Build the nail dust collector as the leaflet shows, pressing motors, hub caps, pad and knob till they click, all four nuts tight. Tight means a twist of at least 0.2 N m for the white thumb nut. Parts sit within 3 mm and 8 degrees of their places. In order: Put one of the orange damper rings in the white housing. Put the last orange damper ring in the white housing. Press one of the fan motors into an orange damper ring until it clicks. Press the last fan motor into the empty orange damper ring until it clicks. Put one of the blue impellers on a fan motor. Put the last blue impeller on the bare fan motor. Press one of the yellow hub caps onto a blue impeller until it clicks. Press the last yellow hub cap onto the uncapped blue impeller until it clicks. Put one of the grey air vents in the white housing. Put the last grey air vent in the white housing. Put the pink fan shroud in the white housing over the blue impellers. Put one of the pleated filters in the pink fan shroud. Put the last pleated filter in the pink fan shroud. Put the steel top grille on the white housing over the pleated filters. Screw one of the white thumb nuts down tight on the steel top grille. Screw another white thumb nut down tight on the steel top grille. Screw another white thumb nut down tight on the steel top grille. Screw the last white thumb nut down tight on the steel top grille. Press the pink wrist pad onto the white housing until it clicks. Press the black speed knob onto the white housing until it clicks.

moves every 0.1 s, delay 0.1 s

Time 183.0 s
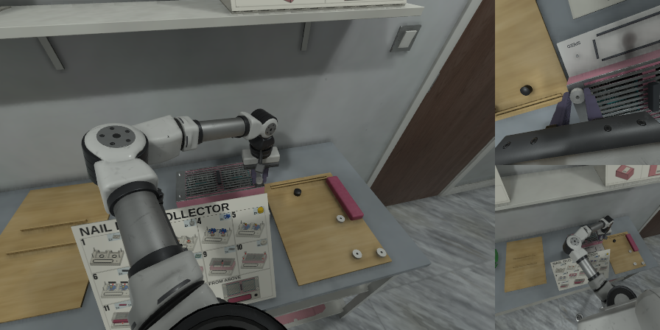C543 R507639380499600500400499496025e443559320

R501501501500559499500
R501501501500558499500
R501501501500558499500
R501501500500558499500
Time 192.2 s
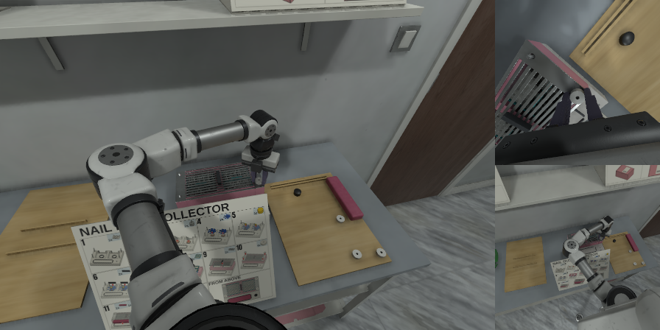C543 R507640380499600500592501461026e441569320

hold
hold
R500500500500496500500
R500500500500477500500
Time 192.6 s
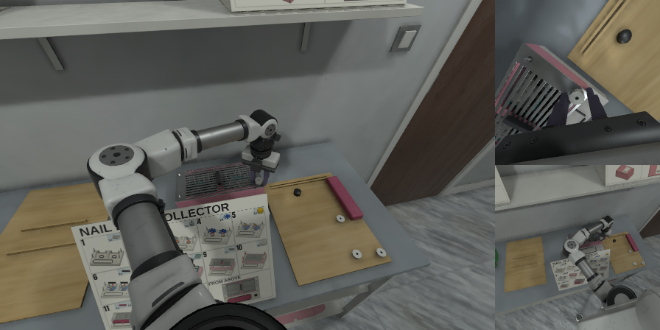C543 R508640380500600500592500460034e441569320

R500500500500456500500
R500500500500444500500
R500500500500442501500
R500500499500442501500
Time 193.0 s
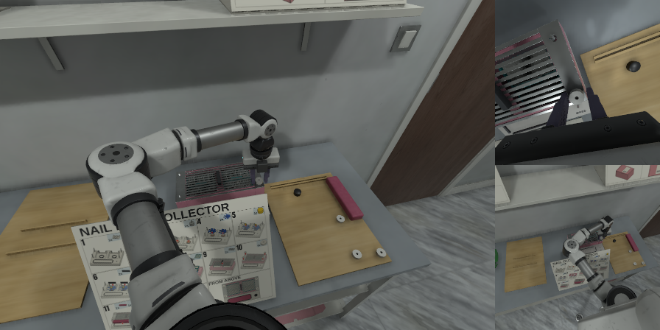C543 R508640380500600500595500531034e441568320

R500500500500442500500
R499500500500442500500
R499500500500442500500e500500500
R500500500500442500500
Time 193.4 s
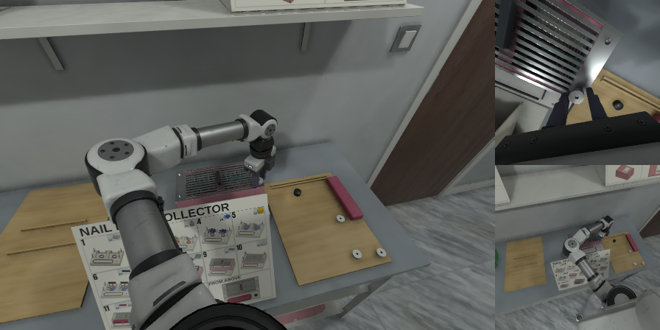C543 R507640380500600500541500591034e441566320

R501500500500441500500
R500499500500441501500
R500500500500442501500
R500500500500442500500
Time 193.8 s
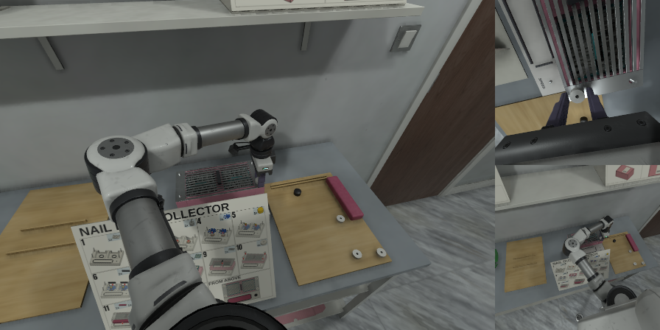C543 R508640380500600500469500595034e442565320

R500500500500442500500
R500500500500442500500
R500500500500442501500
R500500500500442501500
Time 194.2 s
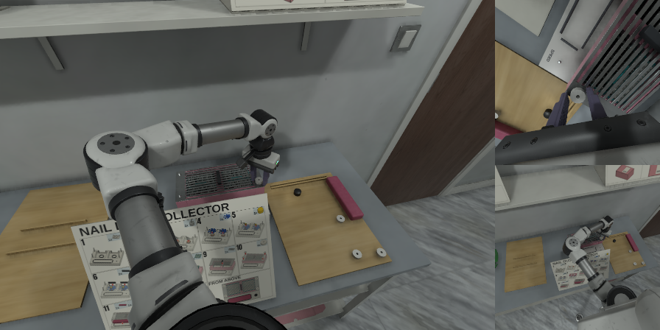C543 R508640380500600500409500541034e442562320

R500500500500442500500
R500500500500442500500
R499500500500442501500
R500500500500442501500
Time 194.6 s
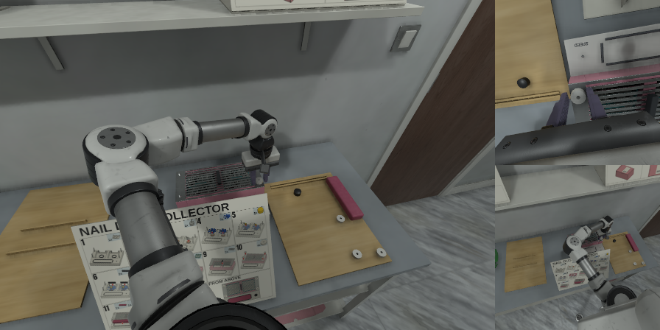C543 R508640380500600500408500460034e443559320

R500500500500442500500
R500500500500442500500e502495500
R500499500500444501500
R500500500500456501500
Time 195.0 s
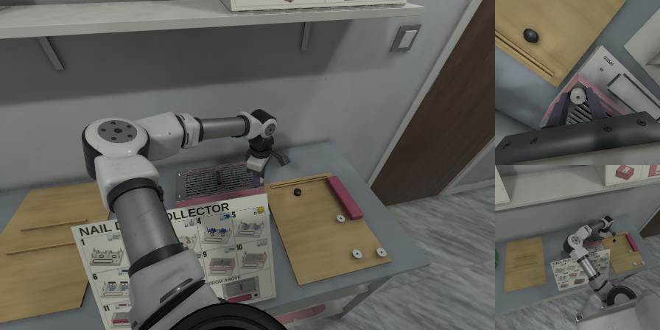C543 R508640380500600500468500405034e444556320

R500500500500469500500
R500500500500482500500
R500500500500490500500
R500500500500495500500
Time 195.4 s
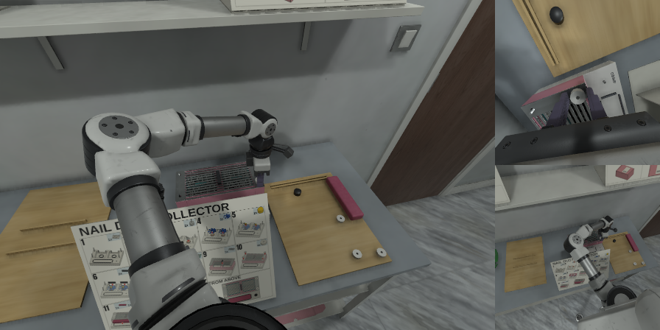C543 R508640380500600500509500400034e445554320

hold
hold
R500500500500501500482
hold
hold
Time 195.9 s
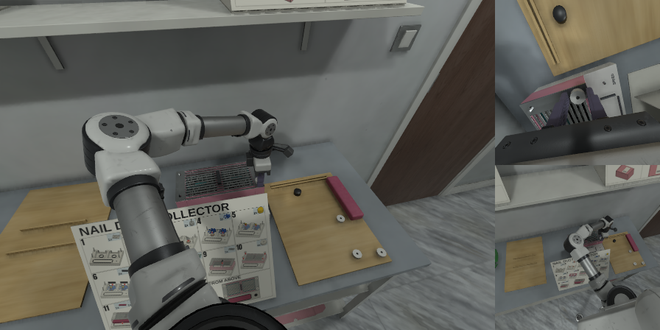C543 R508640380500600500511500401034e445554320

hold
hold
hold
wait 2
R500500500500523500500
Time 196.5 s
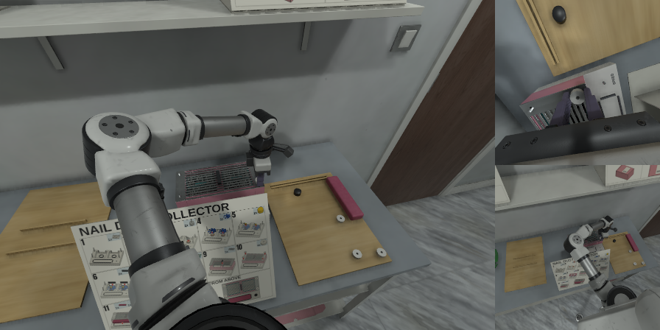C543 R508640380500600500510500401026e445554320

R500500500500546500500
R500500500500557500500
R500500500500558499500
R501500501500558499500
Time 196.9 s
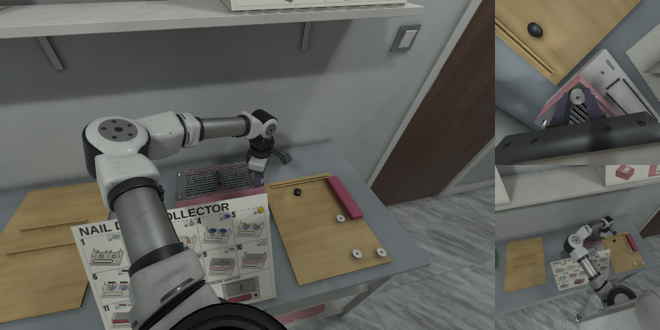C543 R508640379499600500460500409026e444556320

R501500501500558499500
R501500501500558499500
R501500501500558499500
R501500501500559499500
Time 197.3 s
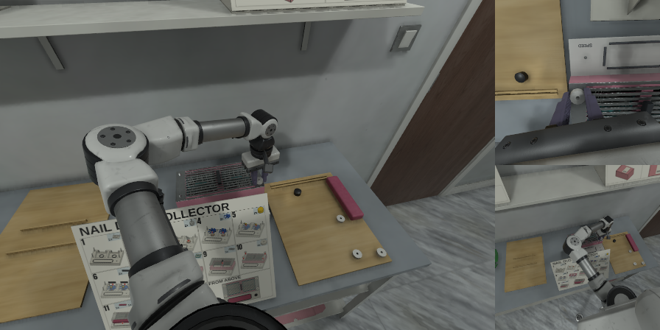C543 R507640379499600500402499479026e443560320

R501500501500559499500
R501500501500558499500
R502500501500558499500
R502500501499558499500
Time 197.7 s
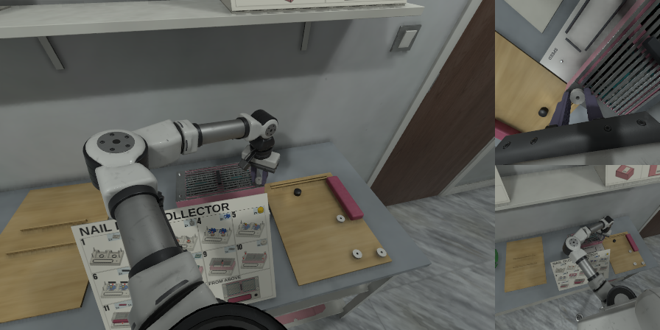C543 R507640379499600500419499558026e442563320

R502500501499558499500
R502500501499558498500
R502500501499559498500
R502500500499559498500
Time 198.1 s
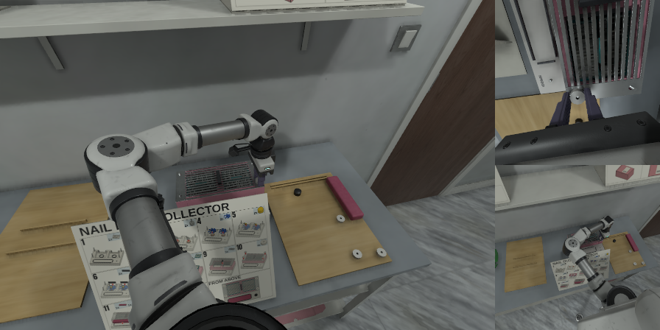C543 R507640380499600500489500599026e442565320

R502500500499558499500
R503500500499558499500
R503500500499558499500
R502500500499558499500
